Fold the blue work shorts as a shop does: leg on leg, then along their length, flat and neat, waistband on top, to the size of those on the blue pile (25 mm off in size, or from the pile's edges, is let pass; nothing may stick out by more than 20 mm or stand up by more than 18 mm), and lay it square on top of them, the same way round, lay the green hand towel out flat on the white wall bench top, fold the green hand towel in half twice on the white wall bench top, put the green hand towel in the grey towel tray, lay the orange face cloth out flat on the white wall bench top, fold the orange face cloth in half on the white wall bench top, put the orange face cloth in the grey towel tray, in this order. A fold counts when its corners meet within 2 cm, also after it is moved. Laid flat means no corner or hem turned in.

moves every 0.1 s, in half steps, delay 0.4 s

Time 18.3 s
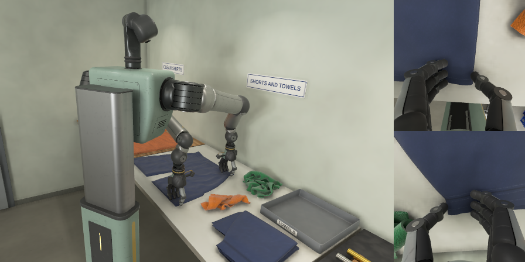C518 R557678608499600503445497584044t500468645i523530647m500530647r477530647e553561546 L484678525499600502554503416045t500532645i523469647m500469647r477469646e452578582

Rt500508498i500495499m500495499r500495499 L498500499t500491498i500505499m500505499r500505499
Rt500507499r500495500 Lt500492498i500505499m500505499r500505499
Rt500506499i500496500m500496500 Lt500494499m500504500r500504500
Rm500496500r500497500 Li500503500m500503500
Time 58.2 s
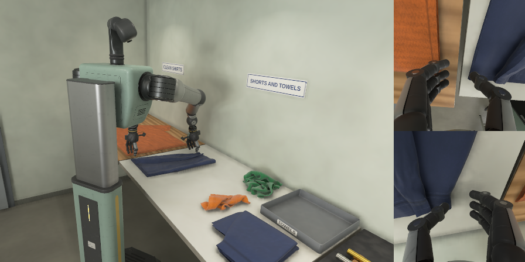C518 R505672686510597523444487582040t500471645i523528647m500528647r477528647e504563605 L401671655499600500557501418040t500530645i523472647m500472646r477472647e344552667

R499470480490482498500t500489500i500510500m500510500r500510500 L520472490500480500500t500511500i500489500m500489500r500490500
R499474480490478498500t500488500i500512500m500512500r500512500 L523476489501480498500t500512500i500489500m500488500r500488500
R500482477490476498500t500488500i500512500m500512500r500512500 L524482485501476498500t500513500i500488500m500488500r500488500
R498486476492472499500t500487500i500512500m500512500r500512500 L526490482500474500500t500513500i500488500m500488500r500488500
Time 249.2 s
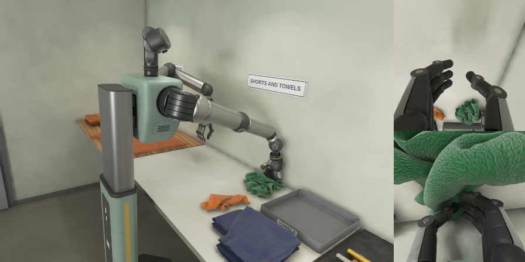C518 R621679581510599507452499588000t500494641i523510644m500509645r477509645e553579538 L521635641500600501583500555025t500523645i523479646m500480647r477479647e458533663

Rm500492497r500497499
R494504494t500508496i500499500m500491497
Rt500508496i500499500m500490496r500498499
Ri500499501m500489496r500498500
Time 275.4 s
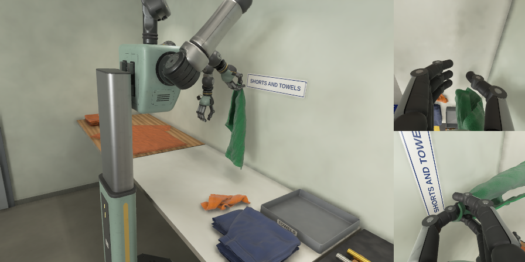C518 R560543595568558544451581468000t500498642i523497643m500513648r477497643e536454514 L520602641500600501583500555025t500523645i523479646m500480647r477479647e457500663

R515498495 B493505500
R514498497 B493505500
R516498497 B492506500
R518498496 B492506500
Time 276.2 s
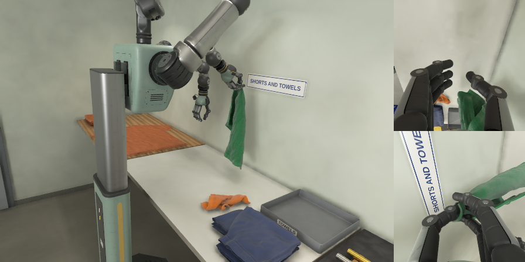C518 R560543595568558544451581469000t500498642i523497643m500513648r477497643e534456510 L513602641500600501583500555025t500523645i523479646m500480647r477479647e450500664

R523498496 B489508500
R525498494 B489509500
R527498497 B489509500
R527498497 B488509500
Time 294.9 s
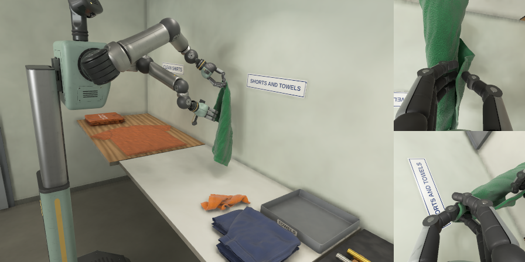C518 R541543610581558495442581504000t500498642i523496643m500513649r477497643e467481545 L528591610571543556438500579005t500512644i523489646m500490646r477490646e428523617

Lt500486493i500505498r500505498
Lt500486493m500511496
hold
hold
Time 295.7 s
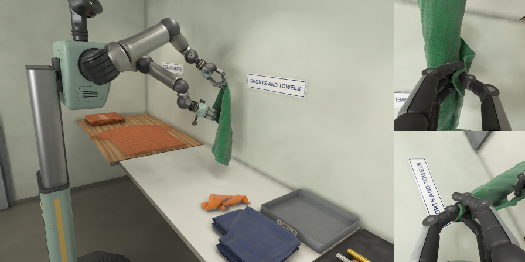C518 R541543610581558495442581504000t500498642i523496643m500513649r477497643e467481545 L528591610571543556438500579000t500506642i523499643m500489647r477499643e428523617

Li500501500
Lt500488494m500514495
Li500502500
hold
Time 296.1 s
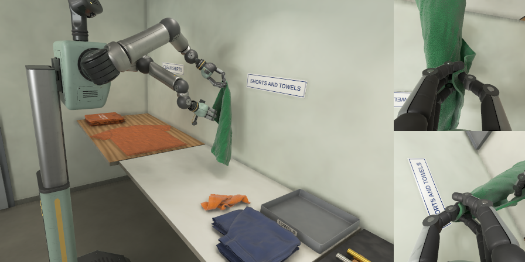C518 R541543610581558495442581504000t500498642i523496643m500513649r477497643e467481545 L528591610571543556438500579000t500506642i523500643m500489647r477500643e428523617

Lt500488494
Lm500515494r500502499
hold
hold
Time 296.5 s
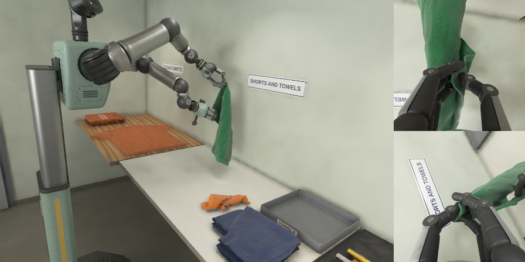C518 R541543610581558495442581504000t500498642i523496643m500513649r477497643e467481545 L528591610571543556438500579000t500505642i523500643m500488648r477500643e428523617

Lr500503499
hold
hold
hold
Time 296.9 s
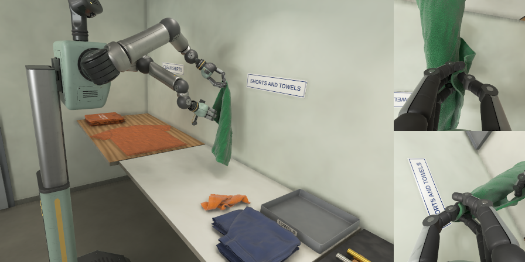C518 R541543610581558495442581504000t500498642i523496643m500513649r477497643e467481545 L528591610571543556438500579000t500505642i523501643m500488648r477500643e428523617

hold
hold
hold
hold
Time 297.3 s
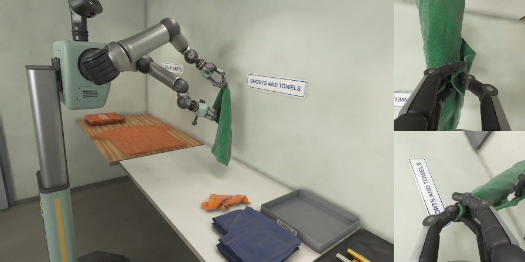C518 R541543610581558495442581504000t500498642i523496643m500513649r477497643e467481545 L528591610571543556438500579000t500505642i523501643m500488648r477501643e428523617

hold
hold
hold
R496498499 L496498501
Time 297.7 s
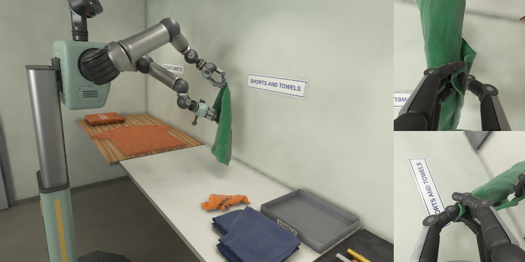C518 R541543610581558495442581504000t500498642i523496643m500513649r477497643e467481545 L528591610571543556438500579000t500505642i523501643m500488648r477501643e428523617

L494498504501500503500
R499500502500498500500 L494498511503502503500
R501500504500496500500 L493498514505504504500
R501502504500494500500 L493498519508506507500
R501502504500494500500 L491496524510508508500e494478511
R504502508500492500500 L491494531510510508500
R503504510501490498500 L490494533511510510500m500516494
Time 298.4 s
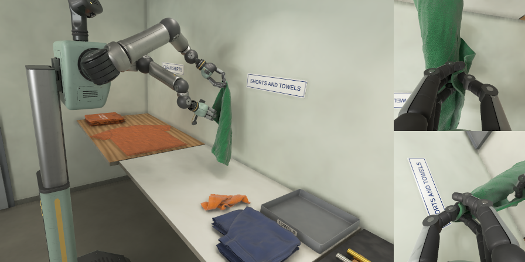C518 R541544610581558495442581503000t500498642i523496643m500513649r477497643e467481545 L528591611571544556439499579000t500505642i523501643m500488648r477501643e428522618

R505504510501488498500 L490492539514510514500
R507504511500486500500 L491490543516512514500t500488494
R509506512500486500500 L491488548516514514500
R506508513500486500500 L492488546516516514500i500501499
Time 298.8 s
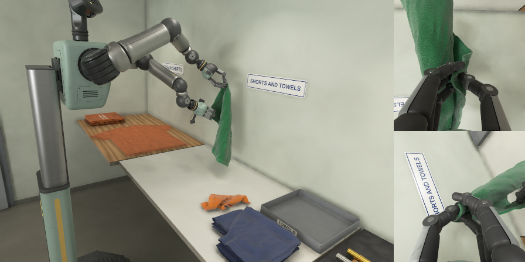C518 R542544612581558499442581501000t500498642i523496643m500513649r477497643e468481544 L527591616572544554444490582000t500505642i523501643m500488648r477502643e427518621

R508506513500486500500 L491486548517516517500
R508506513500486500500 L491484548517514517500
R506508513500484500500 L492482546517514517500t500488493i500501500e481484529
R507506511500484500500e518514485 L494482545518514515500e478494537
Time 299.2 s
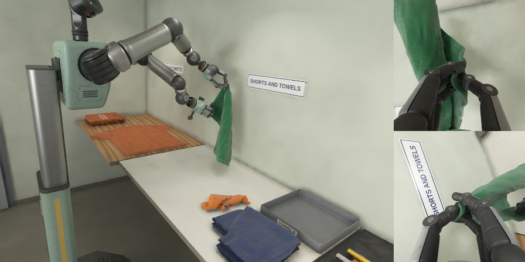C518 R544546615581558507442582495000t500498642i523496643m500513649r477497643e471481541 L525589625572545553454475585000t500504642i523501643m500488648r477503642e424512627

R509506512500484500500e522518487 L494482545518514515500e476496536
R510508514500484500500e521520489 L496480545517516517500e478494532
R510508514500486500500 L497478544517516517500e481496529
R509504512500486500500 L497476544518514515500e480498527
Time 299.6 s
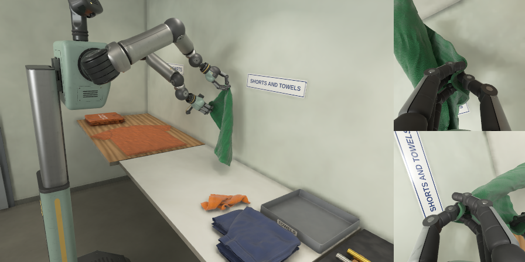C518 R546548618580558516443581488000t500498642i523496643m500513649r477496643e473482538 L524586636572547550468459585000t500504642i523502642m500488648r477503642e420505633

R507506511500486500500 L496476539518514515500e481498523
R509506512502484501500 L498476540518516515500e484496520
R510506512502484501500 L501474539518516515500e485498518
R510508512500486500500e515524493 L500474540519516518500e490494511
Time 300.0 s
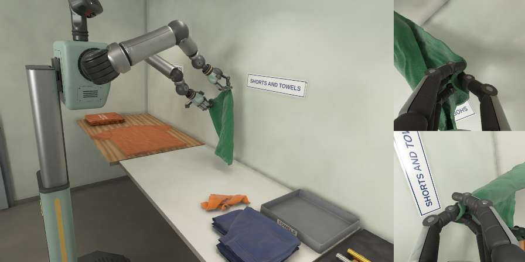C518 R549550622577558526445581481000t500498642i523496643m500513649r477496643e477484534 L524582647572550548486443581000t500504642i523502643m500488648r477503642e413503642

R508508513500486500500e517528495 L503472539517514517500e491494507
R509506512500486500500e515526493 L503470537518514515500e493498508
R509508512500484500500 L502472535518514515500e494496504
R508506513500486500500 L503470533518516515500e497496503
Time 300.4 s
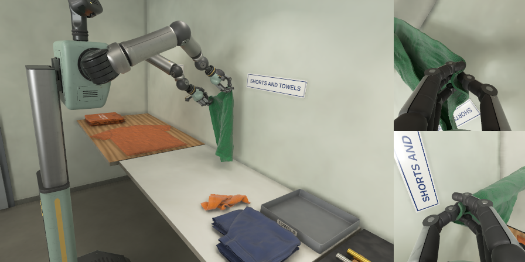C518 R552552625574558533447581476000t500498642i523496643m500513649r477496643e479485532 L524578655572551547500433574000t500504642i523502643m500488648r477503642e410501646

R508506513500492500500 L505466534518516515500e499502504
R506506513 L506468532518514515500
R508506513 L506470530518514515500
R508504513 L508468526516514514500e510498491
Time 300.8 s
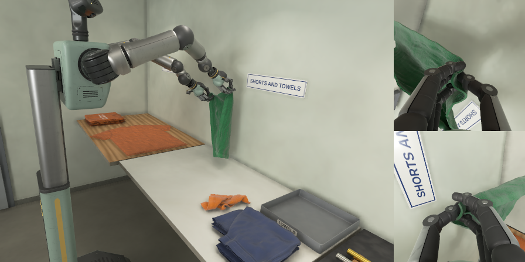C518 R554554629570558541450581470000t500499642i523496643m500513649r477496643e483489529 L526572664571554546517424563000t500503642i523502643m500488648r477503642e407499648

R505504510 L507472522514512514500e508508495
R504504508 L505474521513510511500e513508492
R504504506 L505478515511508510500
R502502505 L504478512510508508500
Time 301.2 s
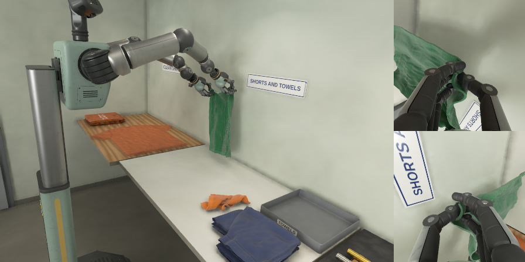C518 R557556632569558543451581468000t500499642i523496643m500513649r477496643e482492532 L528566671570556545533419549000t500503642i523502643m500488648r477503642e406496648

R501500504 L504482508507506505500
R499500502 L502486505505504504500
R500500500e504524508 L501490503505504504500t500489494
L499494502e510514497
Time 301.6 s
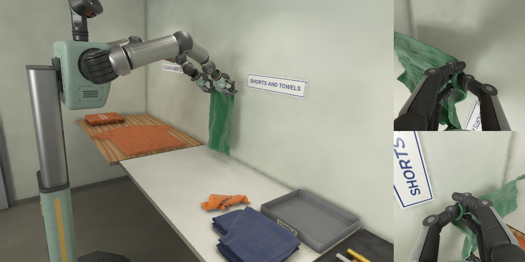C518 R558557635569558543451581468000t500499642i523496643m500513649r477496642e482494535 L530561676568558545544419538000t500503642i523502643m500488648r477503642e407496646

hold
hold
R496498499
hold
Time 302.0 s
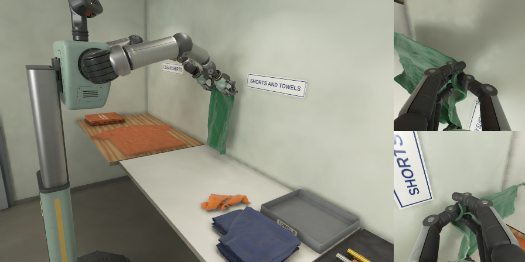C518 R559558636569558544451581468000t500499642i523496643m500513649r477496642e482497536 L531558678568558545549419532000t500503642i523502643m500488648r477503642e408495645

hold
hold
R498498495
L497496497
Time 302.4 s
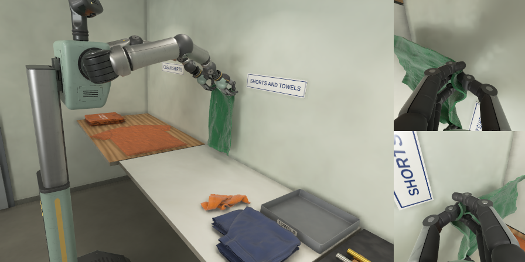C518 R559558636569558543451581468000t500499642i523496643m500513649r477496642e482497536 L531558678568558545549419532000t500503642i523502643m500488648r477503642e408496646

hold
hold
L497498497
hold
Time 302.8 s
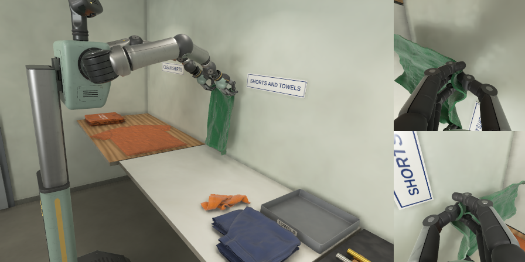C518 R559558636569558543451581468000t500499642i523496643m500513649r477496642e482497536 L531558678568558545549419532000t500503642i523502643m500488648r477503642e408495646

hold
hold
hold
hold
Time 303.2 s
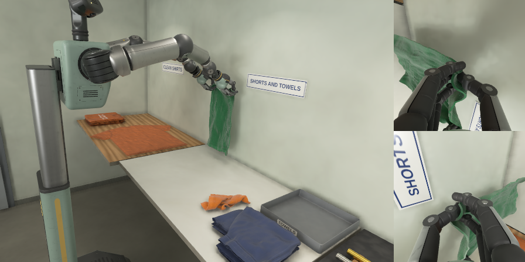C518 R559558636569558543451581468000t500499642i523496643m500513649r477496642e482497536 L531558678568558545549419532000t500503642i523502643m500488648r477503642e408495646

hold
hold
hold
hold
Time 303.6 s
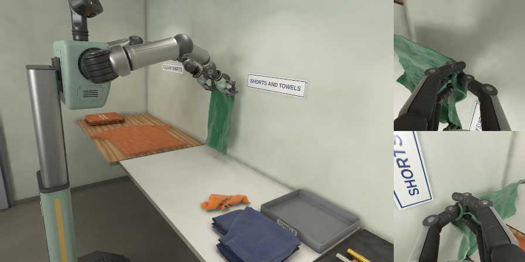C518 R559558636569558543451581468000t500499642i523496643m500513649r477496642e482497536 L531558678568558545549419532000t500503642i523502643m500488648r477503642e408495646

hold
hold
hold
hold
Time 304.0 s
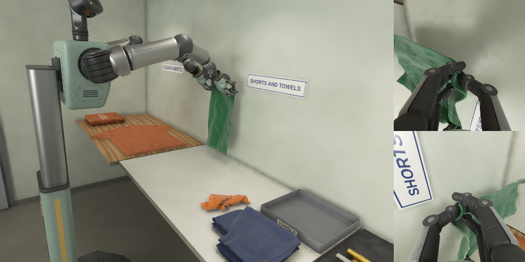C518 R559558636569558543451581468000t500499642i523496643m500513649r477496642e482497536 L531558678568558545549419532000t500503642i523502643m500488648r477503642e408495646

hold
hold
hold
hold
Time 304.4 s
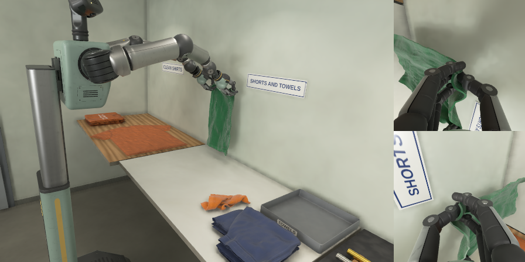C518 R559558636569558543451581468000t500499642i523496643m500513649r477496642e482497536 L531558678568558545549419532000t500503642i523502643m500488648r477503642e408495646

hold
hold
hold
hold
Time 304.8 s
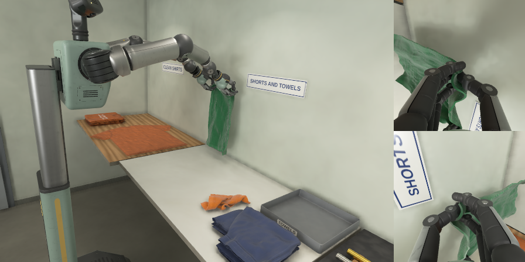C518 R559558636569558543451581468000t500499642i523496643m500513649r477496642e482497536 L531558678568558545549419532000t500503642i523502643m500488648r477503642e408495646

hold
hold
R497500497 L496500499
R497504497 L496504499
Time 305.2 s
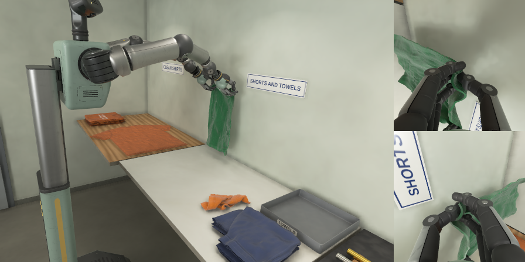C518 R559558636569558543451581468000t500499642i523496643m500513649r477496642e482497536 L531558678568558545549419532000t500503642i523502643m500488648r477503642e408495646

R498508495 L494510498
R498514495500498500500 L494514498
R496520494 L492520497
R495524492 L493526495
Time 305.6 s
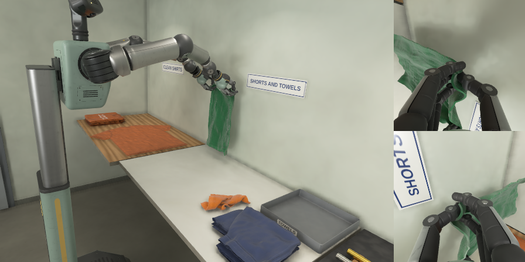C518 R559558636569558543451581468000t500499642i523496643m500513649r477496642e482497536 L531558678568558545549419532000t500503642i523502643m500488648r477503642e408496646

R491528490 L489532494
R490534488502500501500 L488534493
R488536487 L486534493
R488534485 L482534491
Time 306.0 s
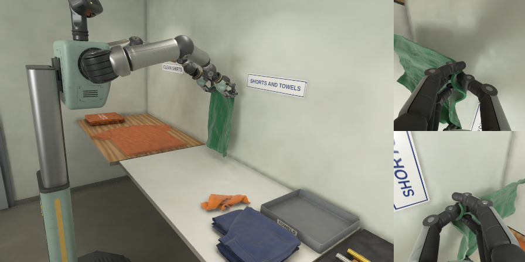C518 R559562635568558544451581468000t500499642i523496643m500513649r477496642e483499535 L530562678568558545549419532000t500503642i523502643m500488648r477503642e408498647

R485534484500498500500 L479534488
R481534482 L476534489499500502500
R477530481 L473532486e492530516
R474530478499500502500 L470530483499500502500
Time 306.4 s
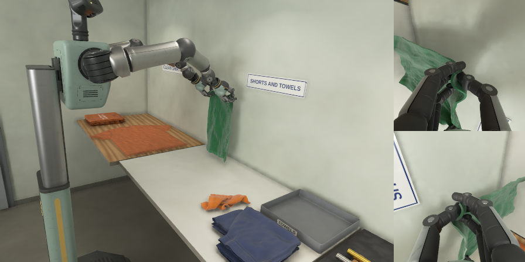C518 R558569633568558544451581468000t500499642i523496643m500513649r477496642e485501533 L529569677568558545549419532000t500503642i523502643m500488648r477503642e407500648

R472528477 L468528484
R471524479499500502500 L470522483
R472524477 L469524480497500501500
R472520477497500501500 L469522480
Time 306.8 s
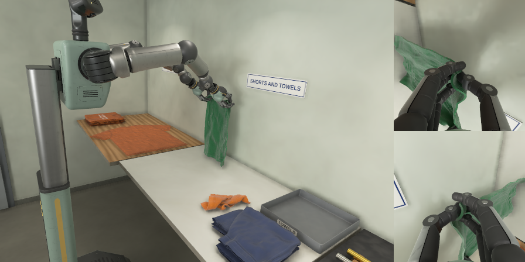C518 R554577630568558545451581468000t500499642i523496643m500513649r477496642e487503530 L524577675567559545549419532000t500503642i523502643m500488648r477503642e405504652

R470520478 L469522480499500504500
R470520478499500502500 L469520480
R470520476 L467518480499500502500
R468518476499500502500e502500494 L465518479
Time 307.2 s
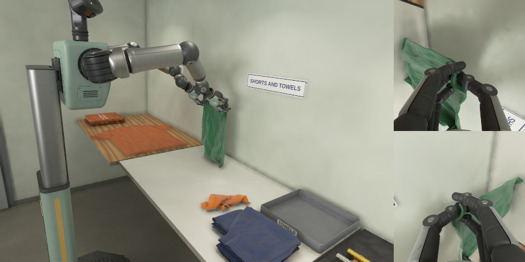C518 R548583626567560544450580467000t500499642i523496643m500513649r477496642e489504526 L518583672567560544550420533000t500503642i523502643m500488648r477503642e402505655

R468516478497500503500 L467516480499500502500
R468514478 L467514480497500501500
R468514478 L466512477497500501500e494498504
R468512476499500502500 L468512478499500502500
